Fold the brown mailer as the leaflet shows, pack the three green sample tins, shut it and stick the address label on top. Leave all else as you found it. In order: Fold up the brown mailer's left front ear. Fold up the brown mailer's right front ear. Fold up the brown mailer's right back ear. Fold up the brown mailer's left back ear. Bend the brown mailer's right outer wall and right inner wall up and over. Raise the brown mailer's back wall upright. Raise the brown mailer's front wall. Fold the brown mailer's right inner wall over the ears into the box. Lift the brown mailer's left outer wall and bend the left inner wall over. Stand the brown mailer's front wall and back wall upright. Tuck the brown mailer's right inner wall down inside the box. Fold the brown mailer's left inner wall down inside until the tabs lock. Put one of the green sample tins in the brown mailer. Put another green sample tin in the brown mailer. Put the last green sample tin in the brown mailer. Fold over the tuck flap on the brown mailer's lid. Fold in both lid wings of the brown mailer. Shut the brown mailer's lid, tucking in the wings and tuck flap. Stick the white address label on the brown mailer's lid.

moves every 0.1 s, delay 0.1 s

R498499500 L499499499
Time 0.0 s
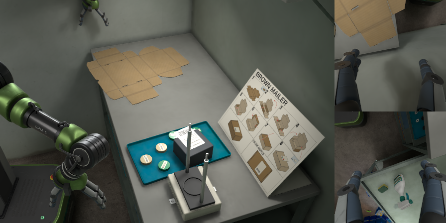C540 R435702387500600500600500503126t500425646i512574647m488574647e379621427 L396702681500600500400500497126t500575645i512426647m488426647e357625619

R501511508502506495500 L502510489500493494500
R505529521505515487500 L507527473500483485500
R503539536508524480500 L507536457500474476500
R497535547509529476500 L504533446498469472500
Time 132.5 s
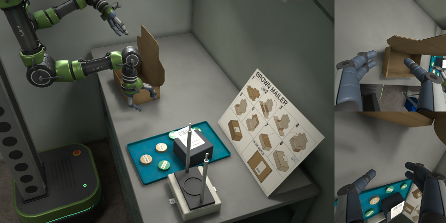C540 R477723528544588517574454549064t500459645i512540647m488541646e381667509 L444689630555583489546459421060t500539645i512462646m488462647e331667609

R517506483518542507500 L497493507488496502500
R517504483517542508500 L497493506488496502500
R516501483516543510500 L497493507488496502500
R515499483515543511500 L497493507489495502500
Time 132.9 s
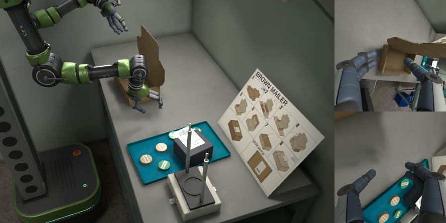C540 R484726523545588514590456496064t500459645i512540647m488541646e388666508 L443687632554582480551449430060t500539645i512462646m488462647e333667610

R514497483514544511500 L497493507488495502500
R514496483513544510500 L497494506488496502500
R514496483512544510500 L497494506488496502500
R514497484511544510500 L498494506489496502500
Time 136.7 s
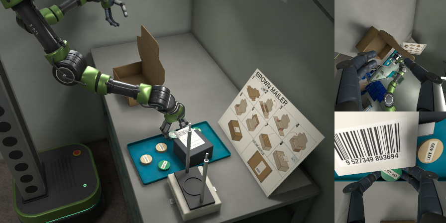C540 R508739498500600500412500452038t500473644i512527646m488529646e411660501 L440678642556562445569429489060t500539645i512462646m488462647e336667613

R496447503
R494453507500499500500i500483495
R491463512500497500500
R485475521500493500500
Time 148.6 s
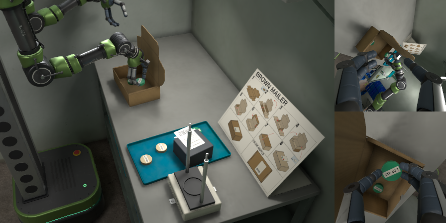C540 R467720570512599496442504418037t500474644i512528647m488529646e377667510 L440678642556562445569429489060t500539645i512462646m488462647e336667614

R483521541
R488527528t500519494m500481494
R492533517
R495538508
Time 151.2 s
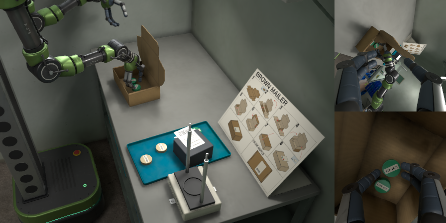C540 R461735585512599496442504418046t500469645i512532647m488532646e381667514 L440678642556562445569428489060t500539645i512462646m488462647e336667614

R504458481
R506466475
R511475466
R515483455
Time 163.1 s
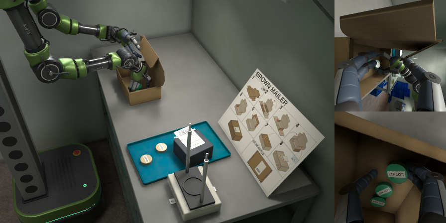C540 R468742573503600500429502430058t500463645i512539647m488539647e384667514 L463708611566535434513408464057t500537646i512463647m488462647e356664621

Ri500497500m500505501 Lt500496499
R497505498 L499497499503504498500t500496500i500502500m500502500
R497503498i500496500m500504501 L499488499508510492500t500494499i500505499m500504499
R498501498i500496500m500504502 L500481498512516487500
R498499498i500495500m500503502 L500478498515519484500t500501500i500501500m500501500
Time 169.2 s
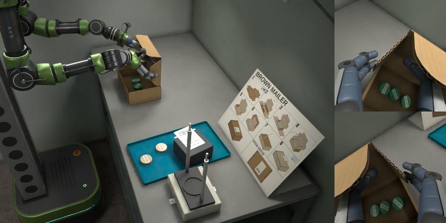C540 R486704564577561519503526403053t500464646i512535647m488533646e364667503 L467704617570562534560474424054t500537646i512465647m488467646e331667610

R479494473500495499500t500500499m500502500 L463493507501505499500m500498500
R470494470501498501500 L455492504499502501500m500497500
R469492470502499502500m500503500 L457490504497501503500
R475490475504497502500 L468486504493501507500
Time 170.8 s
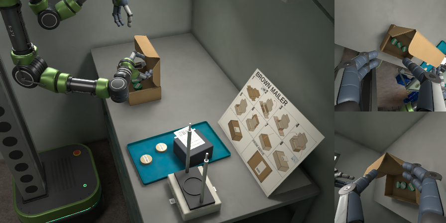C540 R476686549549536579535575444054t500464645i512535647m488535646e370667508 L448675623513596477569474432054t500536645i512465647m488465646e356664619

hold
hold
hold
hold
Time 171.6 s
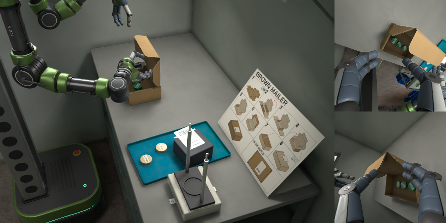C540 R476686549549536579535575444054t500464645i512535647m488535646e370667508 L447674623512596476568474432054t500536645i512465647m488465646e357664620

R506503503498500498500t500497500i500503499m500503500 L516507503501500501500t500503500i500497500m500497500
R513505507496499497500t500489500i500511499m500511500 L533515506502500502500t500511500i500489500m500489500
R516503511495499497500 L547520506503500502500i500489500
R515501514495499498500i500508500 L553521503503500502500
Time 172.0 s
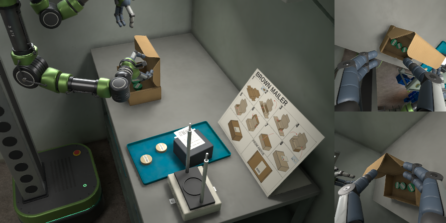C540 R478687550549537579537573443060t500461645i512538646m488538646e372667507 L452677624511597477569476431060t500539645i512462647m488462646e360663621

R512499514496499498500 L548520500m500496500
R510500513 L539519498502500501500
R509501512 L525519496
R508503511499500499500 L513520494
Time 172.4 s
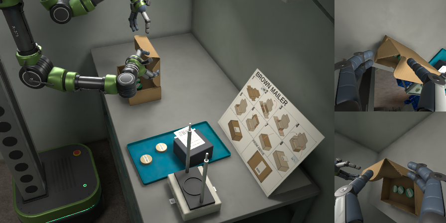C540 R483688555549539578539570440075t500453645i512545646m488545646e377667507 L469684625508598479569480431075t500547645i512455647m488454646e373657623

R509504511 L506525493
R508504512499501501500 L503528490499499500500
R498504517497508506500 L500523482494494502500
R486503523495515512500 L497514475489489503500
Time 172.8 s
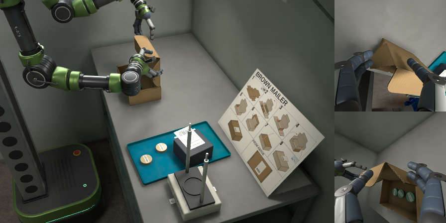C540 R486689558549540577539569439075t500453645i512545646m488546646e380667507 L473692623508598480569480431076t500547645i512454647m488454646e374657622

R478501527496516514500 L497506472487487502500
R478500528499513512500 L499502473488489500500
R484500520501508508500 L500502481
R492500511 Lm500503500
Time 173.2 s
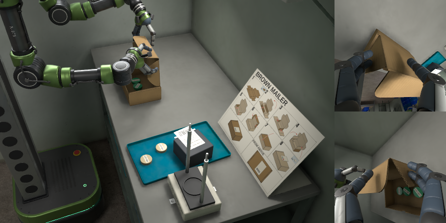C540 R482691567555551567519570431076t500453645i512545646m488548646e369667507 L472696614508595468578474443077t500547645i512454647m488452646e371659620

Rm500497501
Rm500496501 Lm500504501
Rm500495501 Lm500504501
Lm500505501
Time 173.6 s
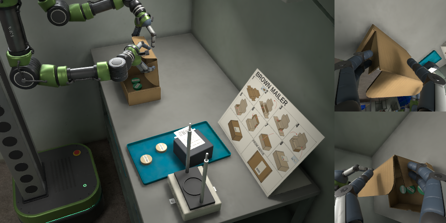C540 R480691569555552565514571431077t500453645i512545646m488548646e367667506 L473696611509594466579472446077t500547645i512454647m488452646e370659619

hold
Rm500496500 L499500499
Rm500495500 Lm500505500
R499500500500499499500 L499500499500500499500
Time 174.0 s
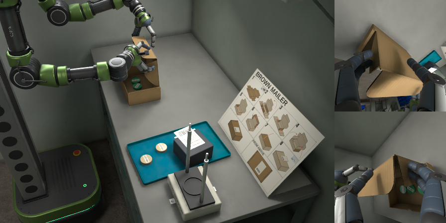C540 R480691569555552565514571431076t500453645i512545646m488547647e367667506 L473696611509594466579472446076t500547645i512454647m488453647e370659619

R494503499498494494500m500495500 L494501497501504495500
R487507497496489487500 L489501494503508491500
R482509496494484482500 L484502492505512487500
R479510496493483480500 L483503491506513486500m500503501
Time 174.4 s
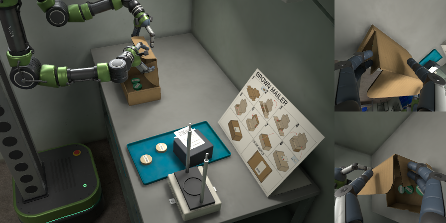C540 R478692569555550567522568430075t500453645i512545646m488545647e367667506 L472697610512594467576470442075t500547645i512454647m488455646e368660618

R478511496491484482500 L482505491505513486500
R478512496489486483500 L482506491503512487500m500502501
R478513497487489484500m500499500 L481508492502510488500
R478514497485491485500 L481509493502509489500
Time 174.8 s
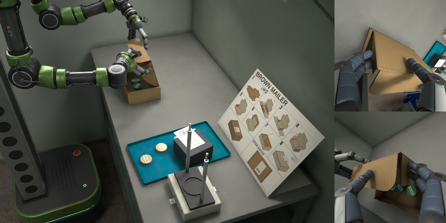C540 R471695568553546572549553431075t500453645i512545646m488544647e366667506 L466698608522593470561463430075t500547645i512454647m488455647e360663616

R477515497483494485500m500499500 L481510493502509489500m500502500
R478515497482495485500m500499500 L482510493503510490500
R481515496485495486500 L485508493510512491500
R486514495488494487500t500500501 L489505492519513493500
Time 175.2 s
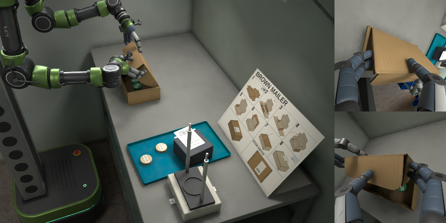C540 R464700566555549567562530427077t500453645i512548646m488546647e359666505 L460701605531590470548458423076t500547645i512454646m488454647e351665614

R490514494490493489500t500500501i500496501 L491502491526513494500
R492514493491493489500 L492501490528513494500
R492516496489499489500i500494501 L491504492520511495500
R493518500488507487500t500502500i500496500m500498500 L489509494510508496500t500501501
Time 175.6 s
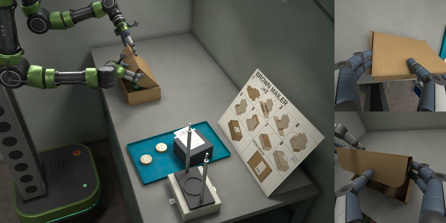C540 R460706564557550565570512429078t500453646i512551646m488546647e356666505 L457702604535593488533476409077t500547645i512453646m488452647e347666612

R493518505487515487500t500506499i500494500m500495500 L488512496503505497500
R494518506487519487500 L487513497500504498500m500505499
R496512504490515490500 L491510498t500503500m500506499
Rt500507500i500492500m500494500 L494506498
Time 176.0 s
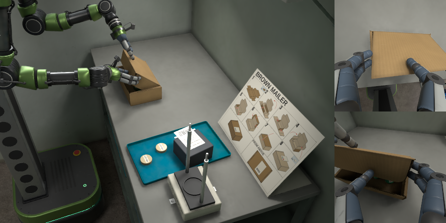C540 R458712564571549550560493421076t500455645i512551647m488544647e348664500 L454705602539592493526482405077t500546646i512454647m488452647e343667611

R502501500498504497500t500506500 Lm500504500
Rt500504501i500493500m500496500 Lt500496499i500503500
Rt500503501i500494500m500497500 Lt500492499i500506500m500506500
Rt500502501i500495500m500498500
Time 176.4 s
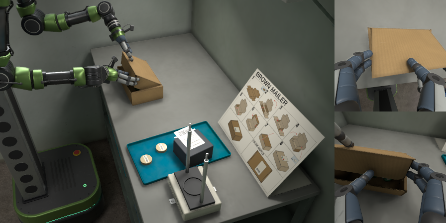C540 R457714564576548543555487418075t500455645i512550647m488543647e346663497 L453707602539592492524482405078t500547646i512454646m488452646e342667611

R500502500499503499500t500502500i500496500m500499500 L496504498501501501500t500495500
R498511500498504499500i500497500 L492510496502502501500t500497500i500501500m500506500
R496519499497504499500 L489517495503504501500t500499500
R495524499496504498500t500501500 L488520494504504501500i500499500m500505500
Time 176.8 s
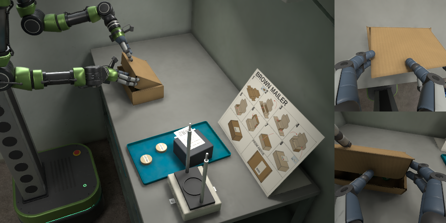C540 R457715564577548542554486417075t500454645i512550647m488543647e346663497 L453708602539592493524482405072t500544645i512459647m488450646e341667611

R493519495496504499500 L488521496505504500500t500500501
R488508488497504499500m500500499 L489520499506504499500i500498500
R484496481497504500500 L490517502509504496500t500501500m500504500
R483489478497504500500t500500501m500503500 L493514504514505492500
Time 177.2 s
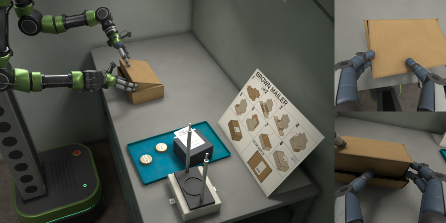C540 R455722563579549537551482416075t500454645i512549647m488543647e345662495 L449714601539592495520486403073t500545646i512458647m488451646e338667610

R485485479496504500500t500498500 L496511504518505488500t500501500i500497500m500502500
R490480479496504500500t500498500i500499500m500503500 L497511502519505488500t500502500i500497500m500501500
R494477480496503500500t500499500 L498511501518504489500i500497500m500500501
R497476481496503500500m500501500 L498512500516502492500m500499500
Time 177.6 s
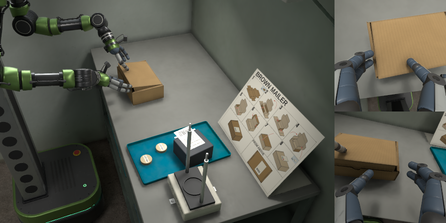C540 R450718555580551531547478414076t500453645i512547647m488545647e337659493 L448719602550586509514502401075t500547645i512456647m488454646e332667610

R502479484495503501500 L497508500512501495500
R512484488492502504500 L498498501
R523490488489502508500 L499490502500499499500
R533492484487502511500 L501488501495498501500
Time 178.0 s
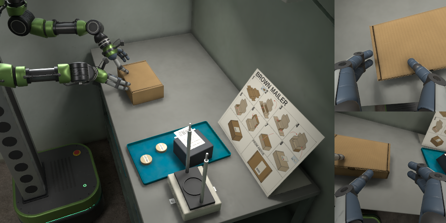C540 R450710549580554526545474415076t500453646i512547647m488546647e333658494 L447721603556580520513516402077t500548645i512454647m488454647e328667610

R539493477485503513500 L503491501489497502500
R541494470484503514500 L505494500484495503500m500501500
R542494464484504514500 L507496500480493504500
R544493459484504513500 L508495500478492505500
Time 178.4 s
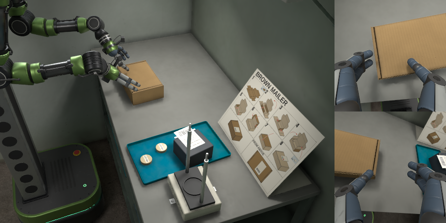C540 R463708542572568514547467419076t500453646i512547647m488546647e347663501 L448718603554583514516506401077t500548645i512454647m488454647e329667610

R546492455483505512500 L508493499477493505500
R548492452483506511500 L509491499477493504500
R549494451482508511500 L510489500477493504500
R550497452482509510500 L511487501477492505500
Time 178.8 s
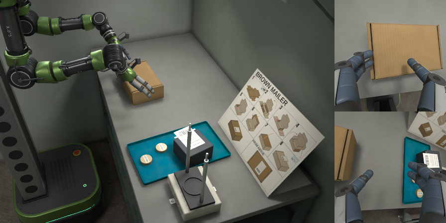C540 R478707527562579496549458423076t500453646i512547647m488546647e367667506 L451716602549587495525481405077t500548645i512454647m488454647e334667610

R550500452481510509500 L512485502476492505500
R550504453481510507500 L512484503476492505500
R549509454481511506500 L513482504477492504500
R547514456481511505500 L514481506477492504500
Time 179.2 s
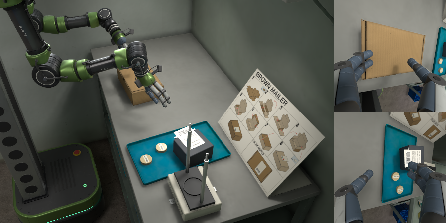C540 R496707510551582473546448428076t500453646i512546647m488546647e390666508 L455712602545586475535457417077t500548645i512454647m488454647e340667611

R544520459481512504500 L515479508477492504500
R539528463481512503500 L515479510477493505500
R530529472484510502500 L513481510480494504500
R517520484490506501500 L508487507
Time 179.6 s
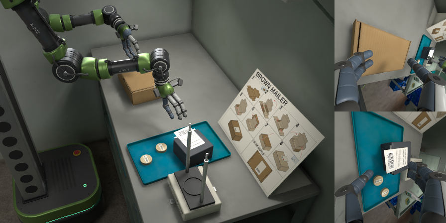C540 R511714494540576449540435435076t500453646i512546647m488546647e409660508 L461705604543579456545439435077t500548645i512454647m488454647e346666614

hold
L499497501
hold
hold
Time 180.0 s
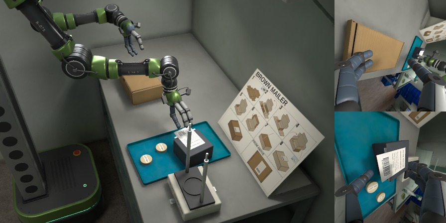C540 R516719490537571440537430439076t500453646i512546647m488546647e416657509 L463702606543575449548434443077t500548645i512454647m488454647e349666615

hold
hold
hold
L499500501
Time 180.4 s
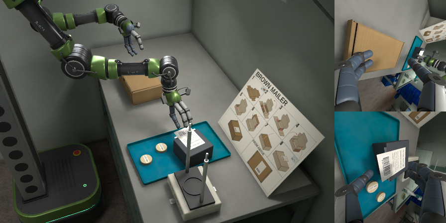C540 R516719490537571440537430439076t500453646i512546647m488546647e416657509 L463702606543575450548434443077t500548645i512454647m488454647e349666615

hold
hold
hold
hold
Rt500488500i500486500m500487500
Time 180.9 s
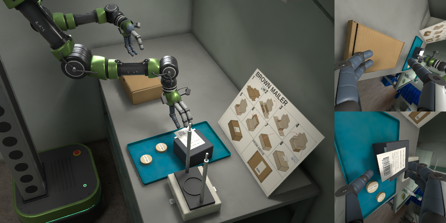C540 R516719490537571440537430439076t500453646i512546647m488546647e416657509 L463702606543575450548434443077t500548645i512454647m488454647e349666615

Ri500491502m500491502
Ri500485499m500485499
Ri500485498m500485498
Rt500499500i500485498m500485498
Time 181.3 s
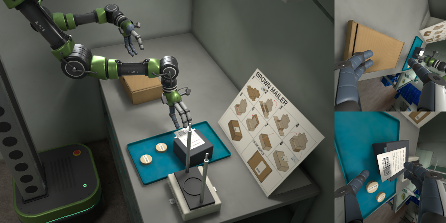C540 R516719490537571440537430439077t500442646i512536648m488536648e416657509 L463702606543575450548434443077t500548645i512454647m488454647e349666615

Ri500485497m500485497
Ri500486496m500486496
Ri500486495m500486495
Ri500486495m500486495
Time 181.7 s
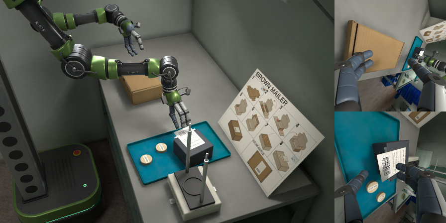C540 R516719490537571440537430439060t500441646i512518644m488518644e416657509 L463702606543575450548434443077t500548645i512454647m488454647e349666615

Ri500487494m500487494
Ri500488495m500488495
Ri500489495m500489495
Ri500490496m500490496
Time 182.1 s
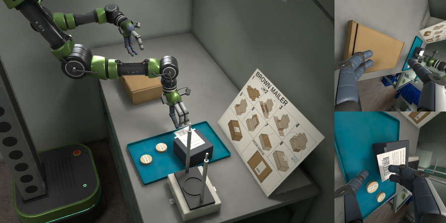C540 R516719490537571440537430439044t500441646i512503638m488503638e416657509 L463702606543575450548434443077t500548645i512454647m488454647e349666615

Ri500492496m500492496
R500503498
R502510496
R504514493499501500500
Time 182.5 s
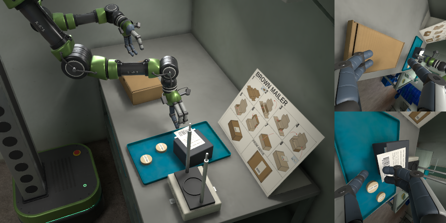C540 R516719490537571440537430439035t500441646i512493633m488493633e416657509 L463702606543575450548434443077t500548645i512454647m488454647e349666615

R504513493
R503509494
R501504497
hold
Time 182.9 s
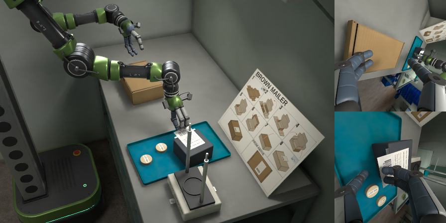C540 R518724488536571439537429440034t500441646i512492633m488492633e419656508 L463702606543575450548434443077t500548645i512454647m488454647e349666615

hold
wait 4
R498498501
hold
hold
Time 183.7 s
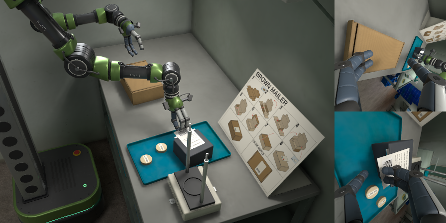C540 R518724487536571439537429440034t500441646i512492633m488492633e419656508 L463702606543575450548434443077t500548645i512454647m488454647e349666615

R499499500
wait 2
Rt500518500
Rt500523501
Rt500519502
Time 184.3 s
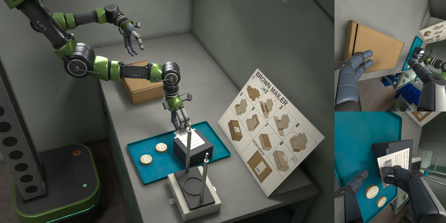C540 R518724488536571439537429440031t500444646i512492633m488492633e419656508 L463702606543575450548434443077t500548645i512454647m488454647e349666615

Rt500514501
Rt500513501
Rt500514500
Rt500514500
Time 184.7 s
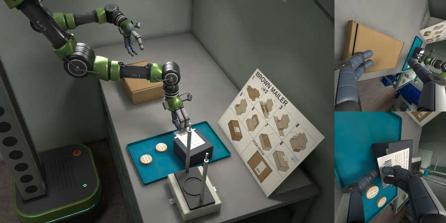C540 R518724488536571439537429440008t500467647i512492633m488492633e419656508 L463702606543575450548434443077t500548645i512454647m488454647e349666615

Rt500514499
Rt500514498
Rt500515497i500499500
Rt500516496i500497500m500498500
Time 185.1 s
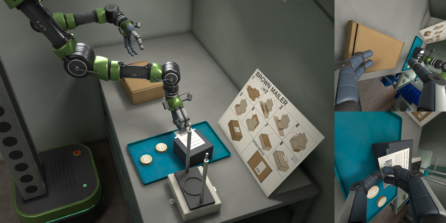C540 R517724488536571439537429440000t500479648i512493633m488493633e419656508 L463702606543575450548434443077t500548645i512454647m488454647e349666615

Rt500518495i500495499m500496499
Rt500519493i500493498m500493498
Rt500521491i500491496m500492497
R499499500m500491496 L498502501t500491500i500509500m500508500
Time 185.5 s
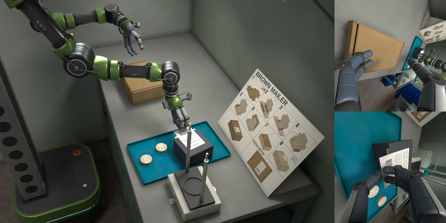C540 R517724488536571439537429440000t500483648i512494634m488494634e418656508 L463702606543575450548433443077t500548645i512454647m488454647e349666615

R498496503 L495505505499499500500t500487500i500512500m500512500
R496493507 L493508507t500488500i500512500m500512500
R493488511 L493508507t500488500i500512500m500512500
R491482513 L494506507500499500500t500488500i500512500m500512500
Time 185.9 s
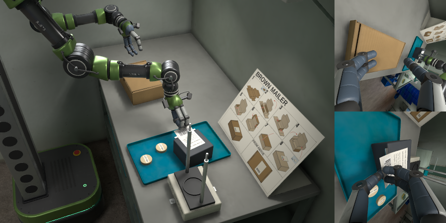C540 R517722488536570439536429440000t500484648i512494635m488494635e418656509 L462703607544574449549433444056t500537645i512464647m488464647e348666615

R492474511 L494505507t500489500i500511500m500512500
R495467507 L495503505t500493499i500506499m500506499
R497458503 L497502502500499500500t500498500i500503500m500502500
R499462501 Lt500494499i500505499m500505499
